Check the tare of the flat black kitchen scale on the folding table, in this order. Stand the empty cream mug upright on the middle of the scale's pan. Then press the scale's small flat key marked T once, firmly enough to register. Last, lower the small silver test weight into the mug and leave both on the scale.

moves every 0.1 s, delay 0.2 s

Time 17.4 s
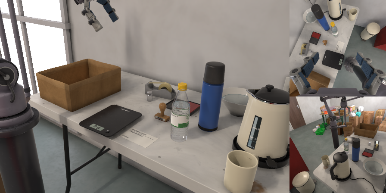C524 R469534461555583490468510406106

hold
R504502497501503500500
R509505493504508500500
R516509488507514501500
R523513482509521501500
R528515478511525501500
R531517476512527500500
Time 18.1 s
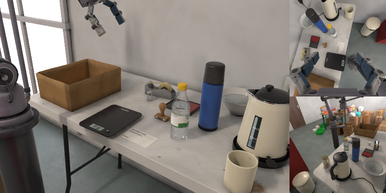C524 R476538456551585487450518416106

R533518475513527500500
R533518475513527500500
R535519473512527499500
R538521471510526499500
R539522470510525499500
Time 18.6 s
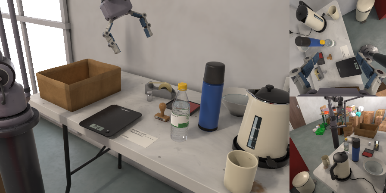C524 R494548442543589484416534458106

R540522470510525499500
R539523470510525499500
R539524470510524499500
R539524471510524498500
R539524471511525498500
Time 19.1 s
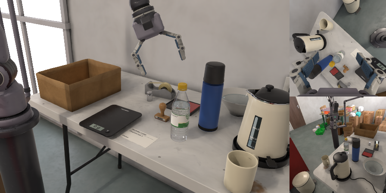C524 R515560426537591483408538507106

R538526471512526498500
R537527472512526499500
R537527472512526499500
R535528473512527498500
R533529475513528498500
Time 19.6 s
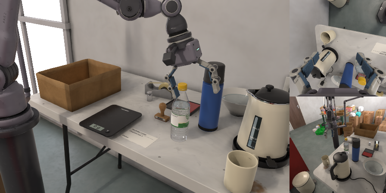C524 R536575410531594487425533558106

R531528477513527499500
R528527479513527500500
R525528481513527500500
R521526485512525500500
R516522489511522500500
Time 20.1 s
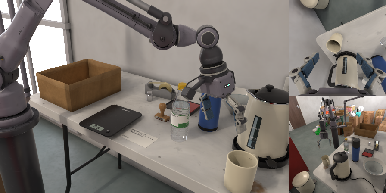C524 R553591398528596495467514593106

R510517492508517500500
R506512495505511500500
R504507497503506500500
R502504499502503500500
hold
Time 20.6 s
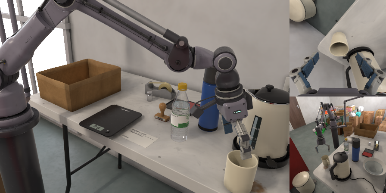C524 R558599394527596501494501600106

hold
R501501500
R502507502500499499500
R504515504500499498500
R506523505500499498500
R508527504
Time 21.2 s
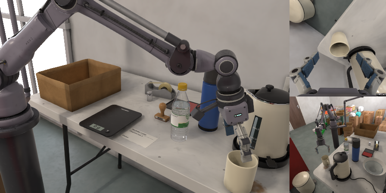C524 R559602395528596502495500600106

R509528502
R509527501
R507521500
R505514500
R502507500
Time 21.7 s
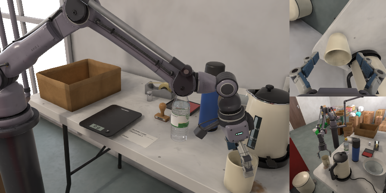C524 R563616396529596502494500600106

hold
hold
R500500500
R500500500500500499460
hold
R500500500500500500500
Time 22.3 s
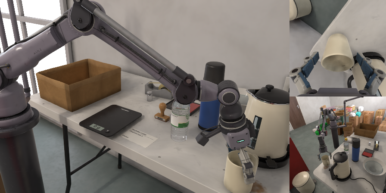C524 R564619396529596502494500600106

hold
hold
hold
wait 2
R499492499
R495482497500501500500
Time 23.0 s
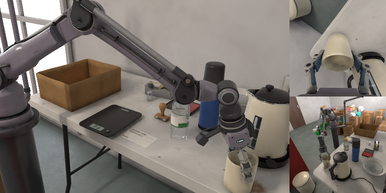C524 R564619396529596502494500600077

R483474493500503500500
R471470489500504500500
R463469487500505500500
R459471490500506500500
R456476500500505500500
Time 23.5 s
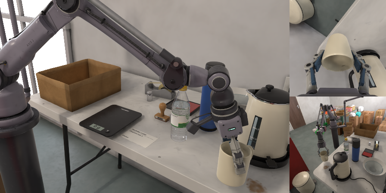C524 R553606392530596500499500600077

R455481513
R455486525
R458491531500498501500
R460494534500496501500
R461496536500495500500
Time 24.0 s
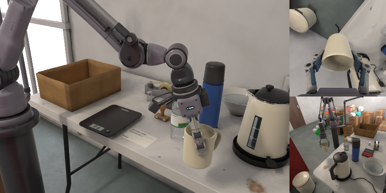C524 R529596400530595499503500600077

R463497538500493500500
R464498539501492501500
R465499540501492501500
R465499541500491500500
R465499541500490500500
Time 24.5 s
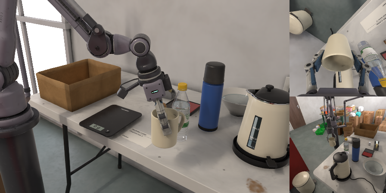C524 R508595420529596503491500600077

R465500542501489500500
R467501542501488500500
R467501542501487500500
R467501543501486501500
R468502543500485501500
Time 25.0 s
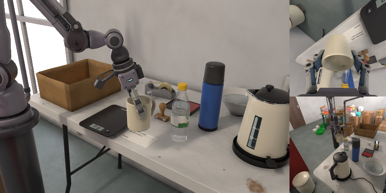C524 R489596443529595508470501595077

R469502543500485500500
R468503545501484500500
R470504545501484501500
R472505546501485501500
R478509546501487500500
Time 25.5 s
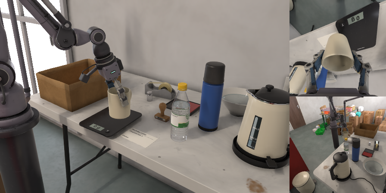C524 R472597467525596516444501583077

R486514546501489500500
R497520538501492501500
R505524529500496501500
R506520517
R503514507500499500500
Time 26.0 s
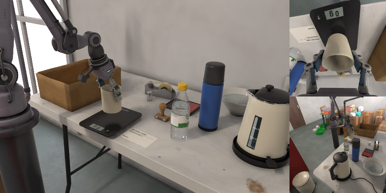C524 R466607488521596520431500572077

R501508502
R501503501
hold
R500500499
hold
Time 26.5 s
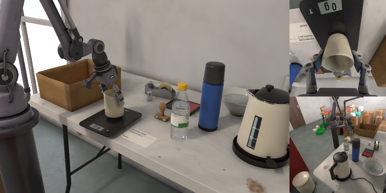C524 R467611490521596520430500571077

R500499500
hold
R500500501
R501502501
R502503501
R501502500
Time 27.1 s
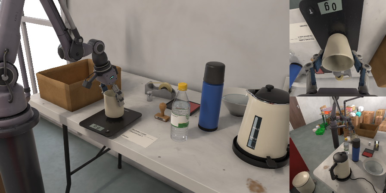C524 R467612490521596520430500571077

R500502500
R500503500
R500504500
R500504500
R500504500
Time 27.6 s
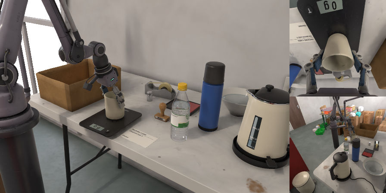C524 R467614490521596520430500571077

R500499500
hold
hold
hold
hold
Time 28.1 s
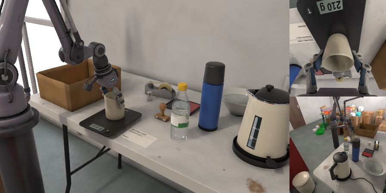C524 R467614490521596520430500571077

hold
R500500500500500500523
hold
hold
hold
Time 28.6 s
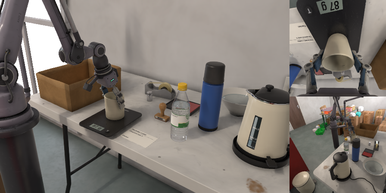C524 R467614490521596520430500571091

R499497499
R497488497
R495477494500501501500
R493468488500503502500
R493467481498507505500
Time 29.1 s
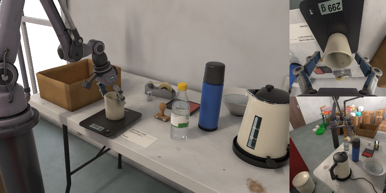C524 R466609489521596520430500572100

R496476476494514512500
R498485474492519516500
R500490475492519516500
R500494480493515512500
R500496486495511508500
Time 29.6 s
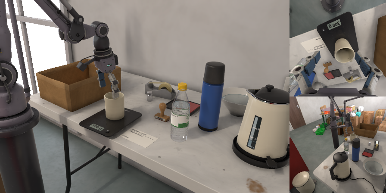C524 R464597476503600507451495587100

R500498491496507505500
R500499496498503503500
R500500499499501501500
R500500499
hold
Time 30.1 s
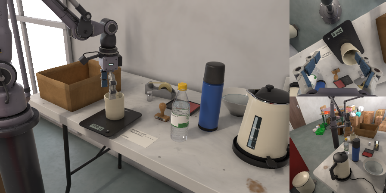C524 R464596472495600502463497593100

hold
R500503495499503502460
R500507488498507504460
R501512482497510506460
R501518478496513507460
R500526480494514509460
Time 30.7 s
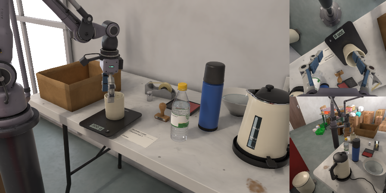C524 R464599467489599499471498596065

R499533485493514511460
R500539491492512512462
R500541497492510511500
R500535499495506507500
R500525500498502503500
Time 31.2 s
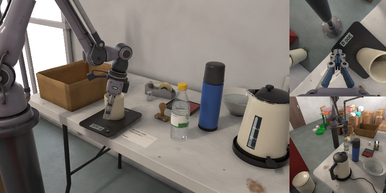C524 R464617460470595492495507600000

R500516500499501501500
R500510500
R500507500
R500505500
R500504500
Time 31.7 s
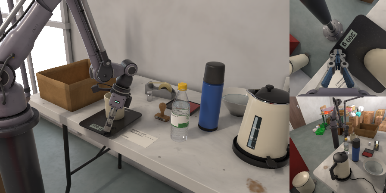C524 R464625460466594491497509600000

R500501500
R500495500
R500487500
R500481500
R500479500
R500487500
hold
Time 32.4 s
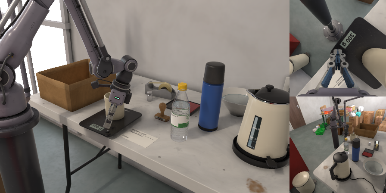C524 R464619460467594491497509600000

hold
R504497500499505499540
R510493501498511497540
R516489503497518495540
R521487505496523493530
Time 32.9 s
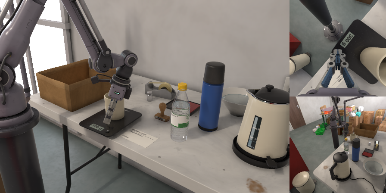C524 R465616460467594491502510599009

R525485510496527492500
R528484516496529492500
R531483524497529492500
R533484531498529492500
R533484537499528492500
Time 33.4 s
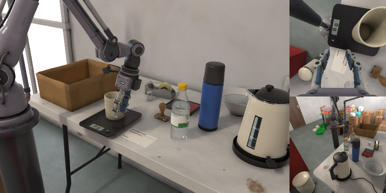C524 R478608466478597497549513586050

R532485541500526493500
R530486544501523494500
R529488546501522494500
R527489548502522495500
R525491547504523496500
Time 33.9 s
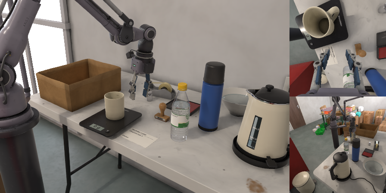C524 R495600488491600504585506553050

R522494547505525496500
R518496548506528496500
R512500543507529496500
R505505537507529497500
R496511532508529499500
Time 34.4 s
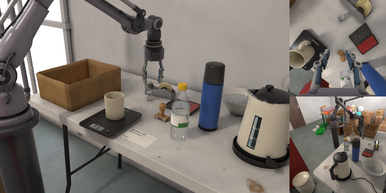C524 R508596513502599513600497507050

R489517529510528500500
R484522526509524500500
R483523522508518501500
R488519514505510501500
R494515507502504500500
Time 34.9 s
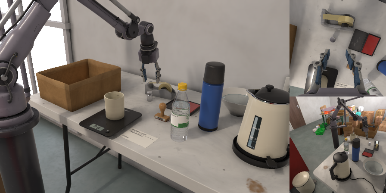C524 R503605530513596524591498459050

R498509503
R500504501
hold
R500501499
hold
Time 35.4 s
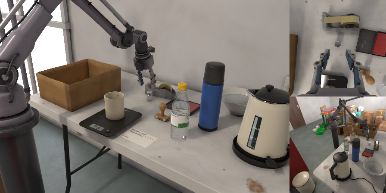C524 R501610533514595526588500453050

hold
R502507504500500500492
R504515508
R505519510
R505520509
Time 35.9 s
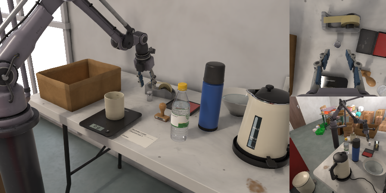C524 R501614534514595526588500453043

R504517507
R502513504
R501508502
hold
hold
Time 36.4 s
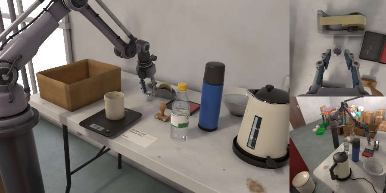C524 R503622537514596526588500453042

hold
R500500500500500500470
hold
hold
hold
hold
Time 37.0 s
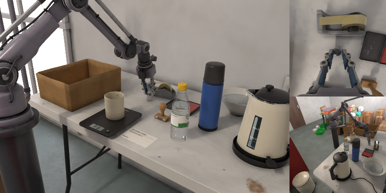C524 R503622537514596526588500453024

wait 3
R499491499
R498480497
R494470491
R489463485500500501500
R482462477499500501500
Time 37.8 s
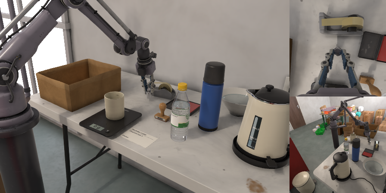C524 R502614536514596526588500453024

R478465471
R475470467
R473474464499501501500
R472476463
R472477463
